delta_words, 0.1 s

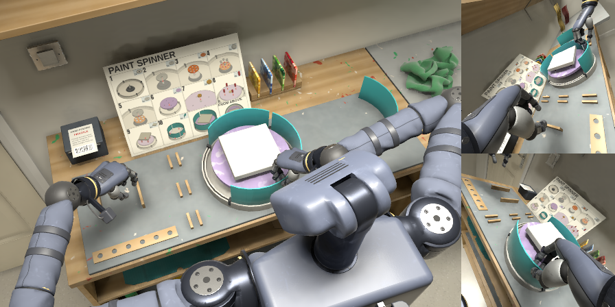R 113 1075 664, -10 99 -1, -74 -7 66, 0, tips 17 42 123, 22 58 124, 3 54 121, -10 40 66, -21 39 60. L -294 1008 607, 13 97 21, -52 25 -82, 10, tips 15 -30 124, 15 -66 126, 6 -44 74, -10 -40 66, -21 -39 60. Base. Camera 1199, -2 82 58, 100 3 0

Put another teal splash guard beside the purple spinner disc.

R up 3 open 3t500498500i500502500m500503500r500500500l500500500 L right 0 open 1t500500500i500500500m500500500r500500499l500500500 B500500500
